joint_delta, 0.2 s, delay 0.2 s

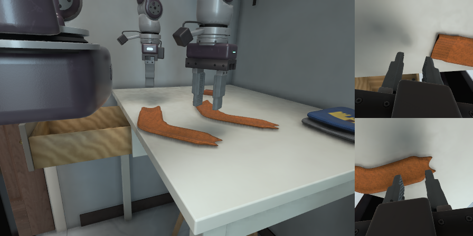R joints -22 15 29 113 0 22 -9, 352 -71 866, 1 0 -100, 52 -85 0, 37. L joints 10 6 33 124 -2 17 -24, 309 234 866, -1 1 -100, -29 -96 -1, 34. Torso joints 659. Base. Camera 107 -453 975, 39 86 -32, 91 -40 3

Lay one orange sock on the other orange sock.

R553519530506499440379500 L379525542506509426575500 B500500500
